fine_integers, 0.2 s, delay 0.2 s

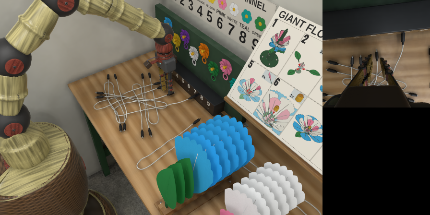R 655 46 45, 5 -1 -100, 1 -100 1, 24. Camera 179 -831 919, 32 63 -71, 88 -48 -4
65508,4648,4490,31336,168,817,2440

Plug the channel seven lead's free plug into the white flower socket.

65669,4297,2025,31331,165,786,2440
